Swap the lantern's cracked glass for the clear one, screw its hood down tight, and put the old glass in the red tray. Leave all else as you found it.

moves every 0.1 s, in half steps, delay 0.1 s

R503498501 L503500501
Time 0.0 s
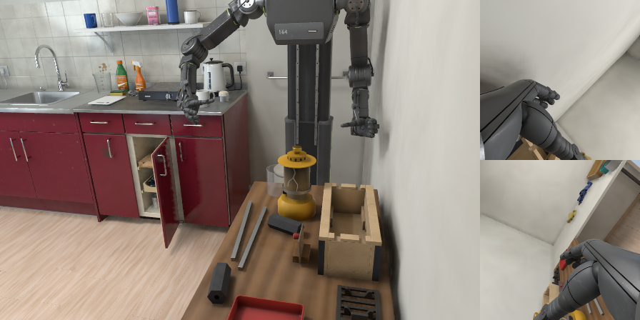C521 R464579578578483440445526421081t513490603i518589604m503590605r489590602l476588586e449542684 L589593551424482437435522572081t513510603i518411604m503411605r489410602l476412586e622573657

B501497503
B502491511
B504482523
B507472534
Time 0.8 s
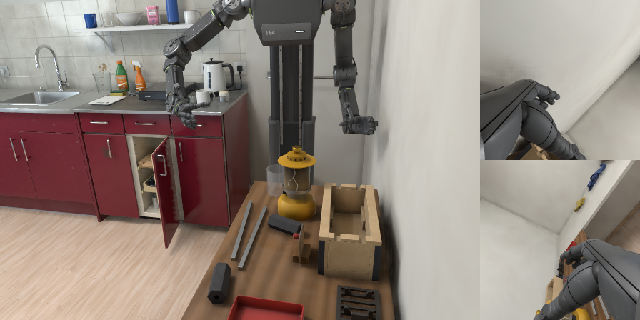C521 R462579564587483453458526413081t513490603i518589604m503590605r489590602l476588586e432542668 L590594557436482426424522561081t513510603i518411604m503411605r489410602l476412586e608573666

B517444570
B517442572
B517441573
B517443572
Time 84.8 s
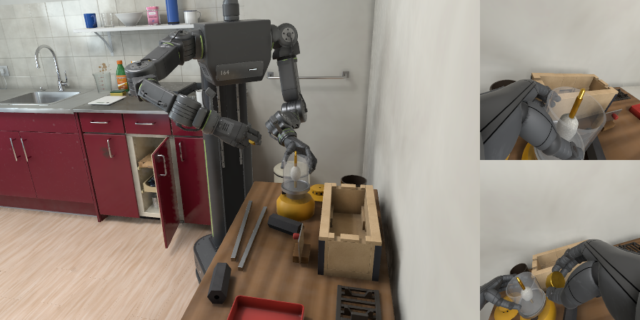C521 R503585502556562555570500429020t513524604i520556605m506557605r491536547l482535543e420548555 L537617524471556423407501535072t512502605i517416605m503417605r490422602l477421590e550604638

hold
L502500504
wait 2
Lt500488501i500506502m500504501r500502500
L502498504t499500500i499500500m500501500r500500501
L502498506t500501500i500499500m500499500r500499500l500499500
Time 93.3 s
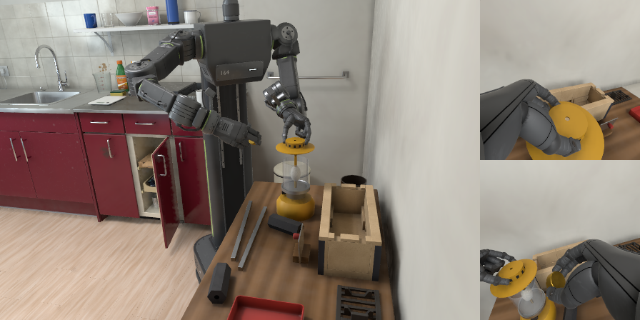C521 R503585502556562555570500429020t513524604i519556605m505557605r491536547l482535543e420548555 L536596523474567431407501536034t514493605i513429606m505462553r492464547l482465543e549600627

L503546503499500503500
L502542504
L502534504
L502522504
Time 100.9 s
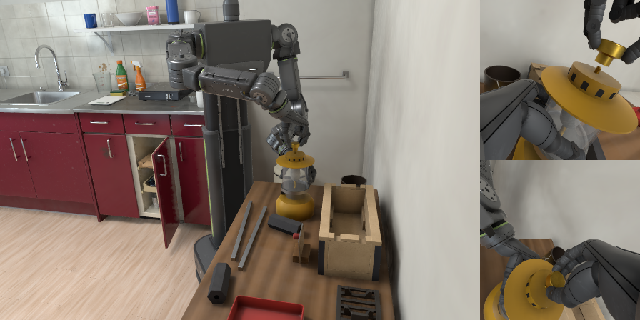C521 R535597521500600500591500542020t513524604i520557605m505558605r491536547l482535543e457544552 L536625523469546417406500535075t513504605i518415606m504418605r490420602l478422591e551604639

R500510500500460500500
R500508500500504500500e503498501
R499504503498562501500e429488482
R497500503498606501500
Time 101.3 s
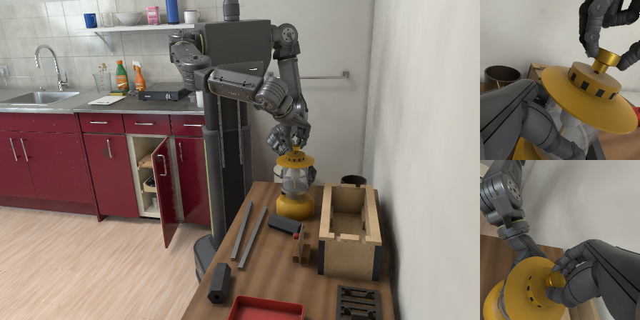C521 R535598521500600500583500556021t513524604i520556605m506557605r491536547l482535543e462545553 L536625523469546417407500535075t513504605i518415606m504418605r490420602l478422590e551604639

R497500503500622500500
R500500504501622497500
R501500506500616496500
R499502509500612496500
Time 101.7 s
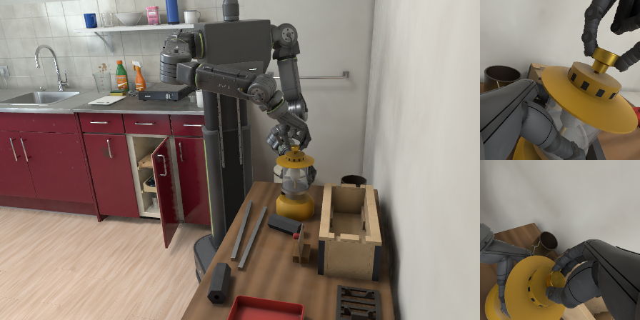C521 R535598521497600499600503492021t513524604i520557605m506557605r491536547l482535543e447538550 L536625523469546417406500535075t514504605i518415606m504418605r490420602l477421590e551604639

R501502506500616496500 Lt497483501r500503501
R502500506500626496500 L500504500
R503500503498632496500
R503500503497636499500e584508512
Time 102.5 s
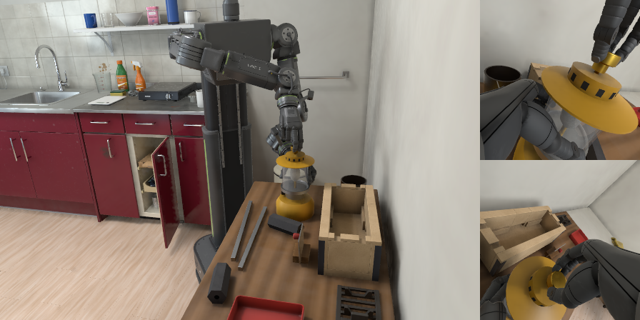C521 R536599521501600501494501400020t512525604i520557605m506559605r491536547l482535543e465529553 L536625523469547417406500535075t513504605i518415606m504418605r490420602l477421590e551604639

Rt504512496e524484509
hold
hold
R500494504500500500500
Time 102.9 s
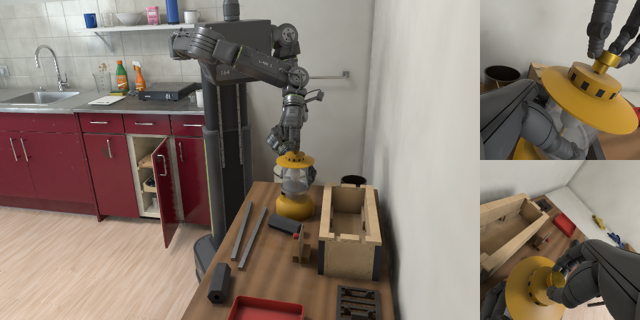C521 R536598521500600500474500403021t513525604i520557605m506559606r491536547l482535543e472525555 L536625523469547417406500535075t513504605i518415606m504418605r490420602l477421590e551604639

hold
R500496504500492500500t502508498i499494499m500494498
R497496503500454500500t500503499i499498499m500498499
R495496504502410499500t500499500i500501500m500501500
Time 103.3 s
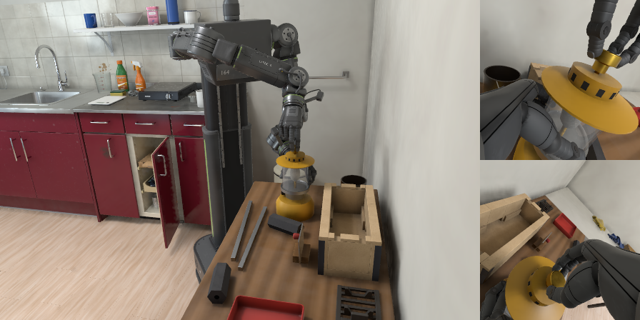C521 R536598521500600499478499403021t513525604i520558605m506559606r491536547l482535543e472525555 L536625523469547417406500535075t513504605i518415606m504418605r490420602l477421590e551604639

R495498504502378499500t500499500i500501500m500501500e397496472 Lt496483501
R495500504502368499500t500498500i500502500m500502500
R497500503500368500500
R496500502500372500500
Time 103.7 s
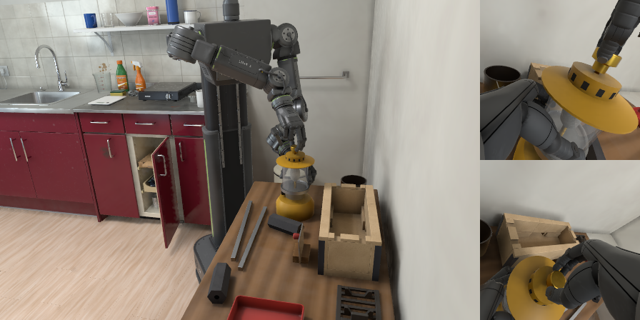C521 R535598522499600501547501412025t514523604i520560605m505562606r491536547l482535543e457524551 L536625523469547417406500535075t513504605i518415606m504418605r490420602l477421590e551604639

R496500502501384497500
R499498498501394497500i500499500
R501496497500400496500
R500498496501392497500
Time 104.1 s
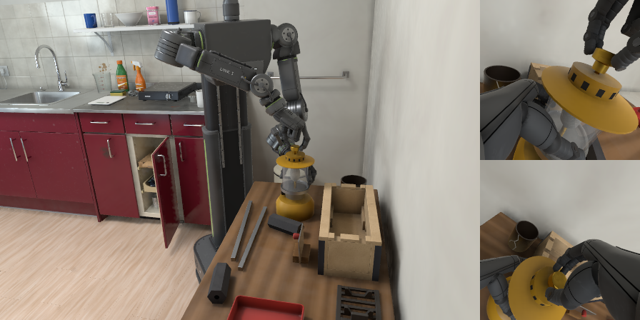C521 R535598522498600500593502464026t513523604i520560605m505563606r491536547l482535543e447526550 L536625523469547417406500535075t513504605i518415606m504418605r490421602l477421590e551604639

R499500498501382497500t499500500i500498500m500497499r500497508l500498507
R499500498501370497500t499501501i500495500m500494500
R501500502501376497500i500496500
R502500504501448497500i499499500m500499500
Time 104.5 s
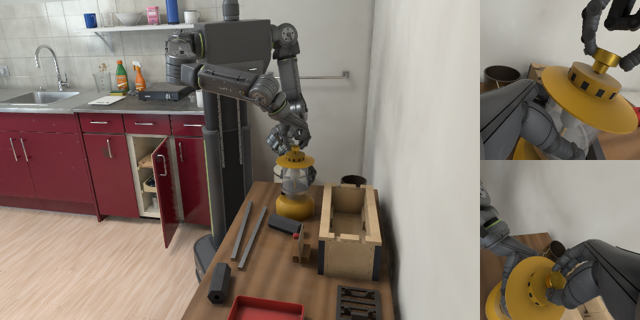C521 R535598520499600500593501536024t513522604i520558606m505559606r491533554l482533549e452541551 L536625523469547417406500535075t513504605i518415606m504418605r490420602l477421590e551604639

R498500505499536498500t500507498i499497499m500498498r500501500l501500500
R495500504498600501500t501514495i499494498m500496497r500500498l501500498e405468482
R496498506497620499500t500502499i500498500m500498500r500500501l501500500
R499498507498618496500m500497501
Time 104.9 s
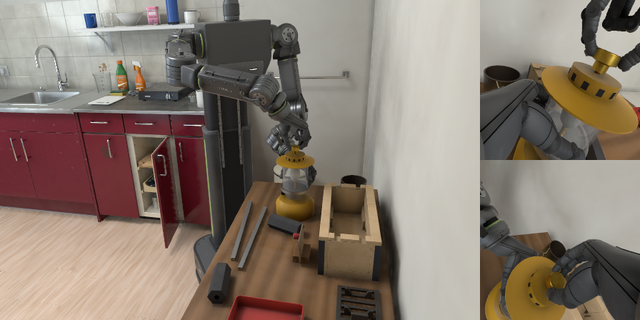C521 R535598521498600499599502516021t511524604i520557605m506558605r492534554l482533549e452542551 L536625523469547417406500535075t513504605i518415606m504418605r490420602l477421590e551604639

R499498507500608496500m500496501
R499500507501604497500t502501501i500497500m500495500e502454499
R498500505501608497500m499494499
R498500501499620498500m499493498
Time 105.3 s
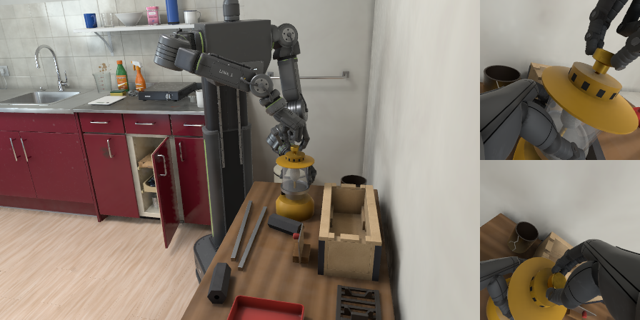C521 R535598522499600501587502450022t513523605i520556606m506560607r492534556l482533550e446529550 L536625523469546417406500535075t513504605i518416606m504418605r490421602l477421590e551604639

R499500498497628499500m499491497
R498500501496612500500t499500500i499498499m499490497
R499500503496570502500m500490497
Rm500489496
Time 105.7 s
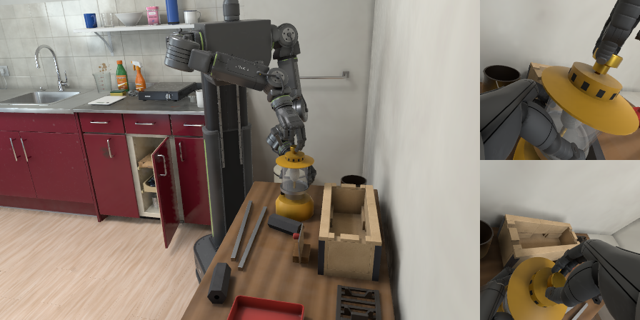C521 R535598521501600501534500406022t513523605i520556606m505559607r492534556l482533550e453530550 L536625523469546417407500535075t513504604i518416606m504418605r491421602l477421590e551604639

Lt495482501i499505501m501506501
Rt500500499m499488495
R499498503500500500500 L499498503500500500500
Rt500501499m499488495
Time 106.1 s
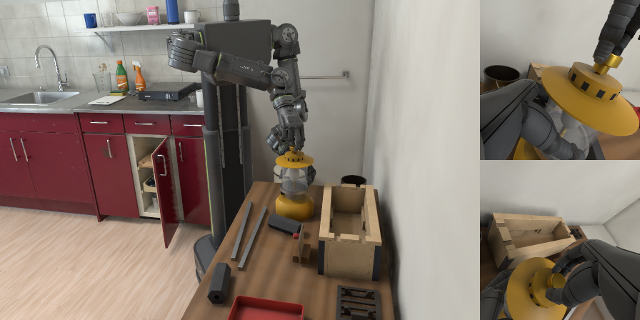C521 R535598521500600500527500404022t513523605i520555605m505558606r492534556l482533550e456531551 L536625523469546417407500535075t513504604i518417606m505418605r491421602l477421590e551604639

R499498503
Rm500488496 Lt498482501i500504501m500506500
Rt500503500
Rt500501500i500502500m500491496
R495500504499468503500t500498500i500505500m499494497 L501502502
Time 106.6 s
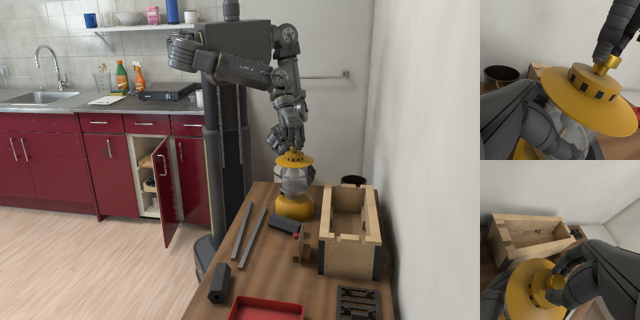C521 R535598521501600500526500404022t513521605i520554605m506556606r492534556l482533550e456531551 L536625523468546417407500536075t512504604i517416606m505418605r490421602l477421590e551604639

R492500506499424503500i500506500m499495497
R490500507499392503500t500497499i500504500e437490494 L500504500
R490500507501378502500t500498500m500495497
R495498504500380500500t500499500m501495497
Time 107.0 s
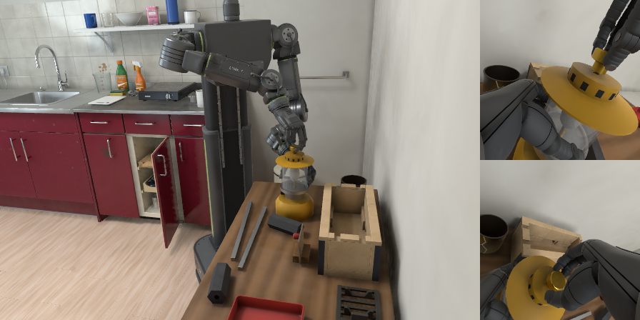C521 R534598521499600500566501425028t513519604i520560605m504558605r492534556l482533550e449530550 L536625523469546417407500535075t512504604i518416606m505418605r490421602l477421590e551604639

R500498500499386498500 L501504502
R502498499499388498500i500499500m501495498 Lt499483501m499506500r499502500
R502498499501382497500
R499498503501374497500t500504500i500497500m501499500
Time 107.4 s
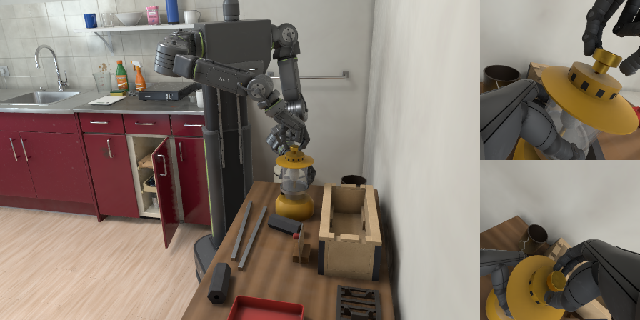C521 R534598521497600500599503485029t512518604i520560605m505559604r492534556l482533550e445533550 L536625523469546417407500536075t513504604i518416606m504418605r490421602l477421590e551604639

R499498503503370497500t500505500i500496500m500502501
R500498504503396497500i500496500m500502501
R502500506501478497500t500499500i501500500e522506506
R500498504497560499500t500504499i500498500m500498500r500500499
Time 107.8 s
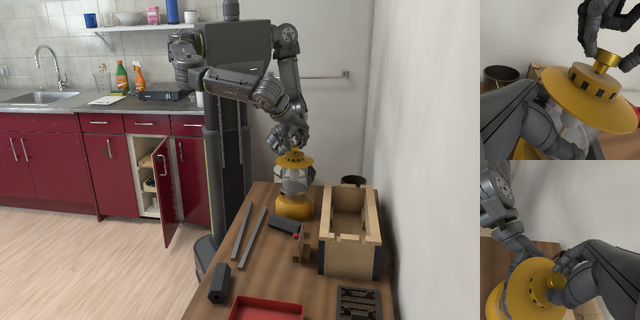C521 R534598521499600500586501552024t513522604i520557605m505560605r492534556l482533550e458544552 L536625523469546417407500536075t513504604i518416606m504418605r490421602l477421590e551604639

R495498504498610501500t501511497i499496499m500495499r500500497l500500498e405458482
R496498506499622498500t502516496i499493498m500493498
R499498507500618496500m500493498l500500498
R501498508500610496500i499491497m500491497r500500498l501500498e483442496
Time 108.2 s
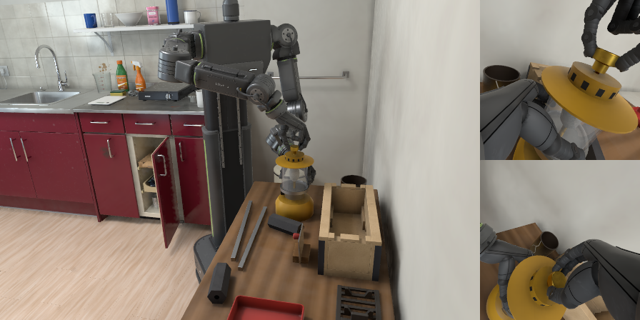C521 R534599521497600499600503492021t512525604i520557605m505560605r492533553l482533548e447538550 L536625523469546417407500536075t513503604i518415606m504417605r490420602l477421590e551605639

R499500507500610496500i499491498r500500498e502470499
R501498506498618496500r500500498l500500498
R500498504497628497500m499490497r500500498l500500498
R502498504497634499500
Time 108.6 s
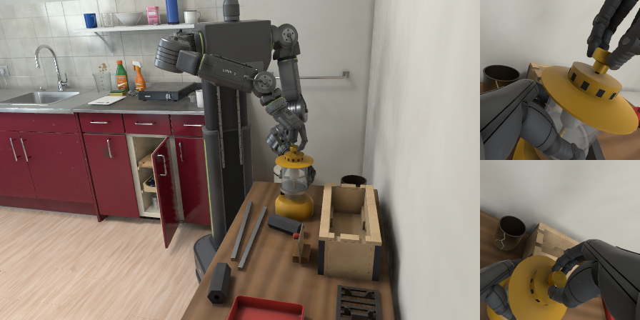C521 R534599522499600501571502430020t512526603i521557605m506561605r492533551l482533546e446530550 L536625523469546417407500536075t513504604i518416606m504418605r490421602l477421590e551605639

R502500504497636499500i498490497r500500498l500501498e602492515
R502500504498638501500e627462528
R500498504496596502500t501506499i499494499m500494499e606448529
R497498503496508502500t500501500i500499500m500499500r500500501l500499501e529452512 Lt497483502r500503500
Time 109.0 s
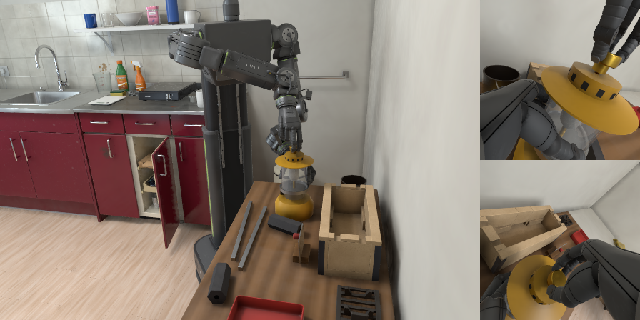C521 R535599522500600501497501400020t513526604i521558605m505560605r492533549l482534544e461529552 L536625523468546417407500536075t513504604i518416606m504418605r490421602l477421590e551604639

R495498504498426501500t499499500i500501500m500501500e451480488
R493498503500380500500t499498500i500501500m500502500
R494498502500368500500t499498500i500501500 Lt497482501i499504501r499501500
R496500502500370500500
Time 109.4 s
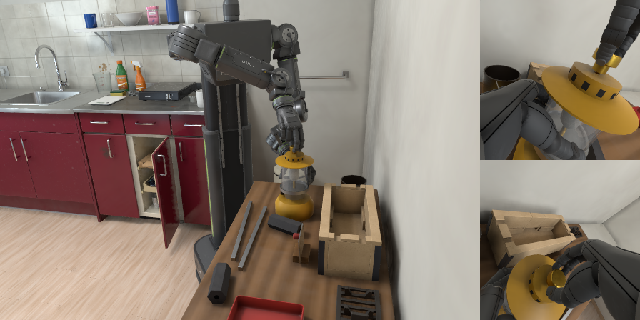C521 R534599522499600501536501407025t513525604i522561606m505563606r492533550l482533545e459524552 L536625523469546417407500536075t513504605i518416606m504418605r490421602l477421590e551604639

R499498503499376498500
R500496500501386497500m500500499
R501496497500396496500
R503496497498396496500
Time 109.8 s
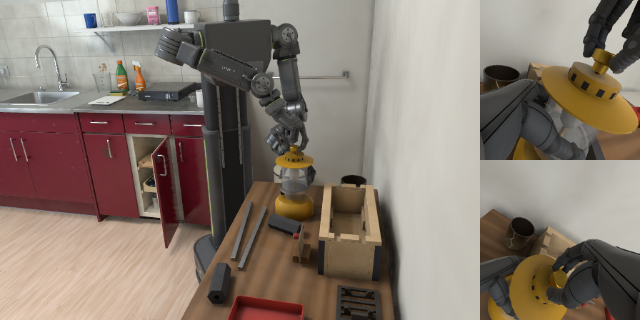C521 R534599522497600501590503456026t513524604i522561606m505564605r492533550l482533545e448524550 L536625523469546417407500536075t513504605i517415606m504418605r490421602l477421590e551604639

R500498496499388498500t500498500m500499500r500500501l500500501
R499498498501376497500t500501501i498493500m501496501r500501506l501500505
R500500500503368497500t500498501m501491501 Lt496484501r500503501
R502500504503398497500t500503500i499496499m500499500r500501503l500500503
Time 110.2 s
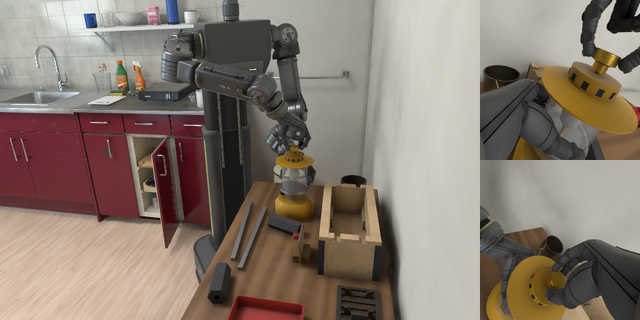C521 R534598521498600499597502524024t513523605i521558606m505561605r492533553l482533548e449538550 L536625523469546417407500536075t513503605i517415606m504417605r490421602l477421590e551604639

R501500506501484497500t501510497i499495498m500499498r500500499l500500499
R498500505498566501500t501517495i499494498m500497498r500500497l500500498e434482489
R495498504498612501500t501518494m500496498
R498498505497620499500i499493499m500495499r500500498l501500498e430430489
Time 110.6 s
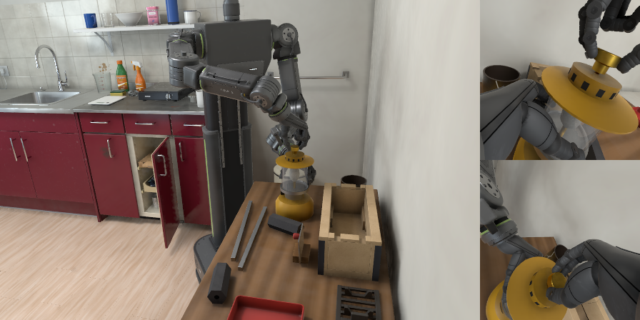C521 R534599521498600500596502527021t512524604i520556605m505559605r492534553l482533548e454542551 L536625523469546417407500536075t513504605i517415606m504418605r490421602l477421590e551604639

R501498506498614496500i499491498m500493498r500500498
R501500506498606496500t502514496r500500498l501500498e493428499
R499500507501604497500r500500498l500500498e509464501
R500500504501614497500
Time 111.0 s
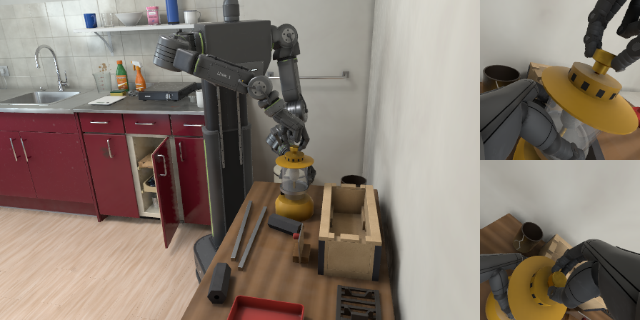C521 R534599522498600500591501459020t511526604i521556606m506560605r492534551l483533546e445529550 L536625523469546417407500536075t513504604i517415606m504418605r490421603l477421590e551605639

R499498503499624498500t504513496m499491497r500500498l500500498
R501498502497632499500
R501500502498636501500e592514513
R499500503498638501500t503512496i498490497m500490497r499501499l500501500e617490524
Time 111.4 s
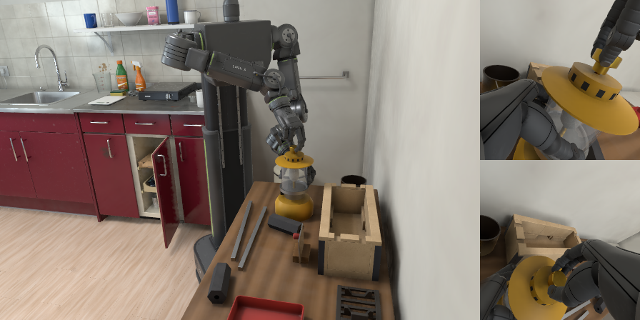C521 R534599522500600501539501408020t512527604i521557606m505561605r492534549l482533544e451529550 L536625523468546417407500536075t513504604i517416606m504418605r490421603l477421590e551605639

R498500505498602501500t501508498i499494499m500494499r500501499e606460529
R497498503497518503500t499501500i500499500m500499500r500500501l500499500e539454514
R495498504499452503500t499499500i500501500m500501500r500499501l500499500
R493498505501446502500t499499500m500502500
